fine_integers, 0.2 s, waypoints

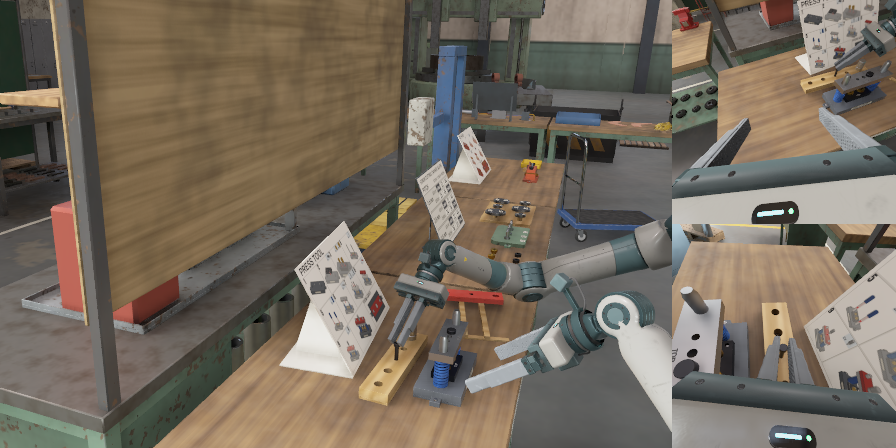R 780 24 83, 33 67 -67, 90 -44 0, 15. L 583 381 233, 72 -30 -63, -39 -92 0, 128. Base. Camera 665 1400 798, 19 -94 -29, -98 -20 2
77952,2427,8343,-21524,-13369,-9556,1467,58289,38118,23321,26329,-5271,12630,12800,0,0,0

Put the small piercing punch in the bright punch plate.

73749,4831,18559,-21517,-13366,-9577,14,58279,38088,23341,26294,-5383,12679,12800,-8,25,3
